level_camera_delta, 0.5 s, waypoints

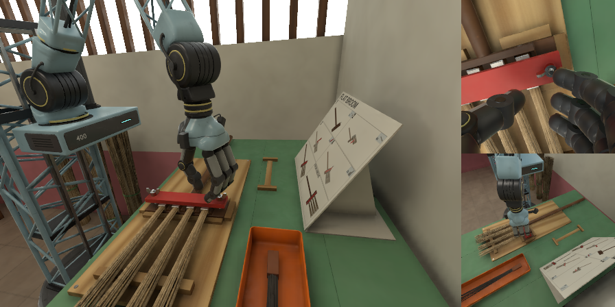R -76 281 476, -1 100 0, 86 1 -50, 28, tips 0 -27 176, 30 25 178, 0 25 178, -30 25 178. Base. Camera 377, -2 39 92, 100 6 0

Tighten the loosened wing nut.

R521501514501379500499t500500500i500500500m500500500r500501499 B500500500
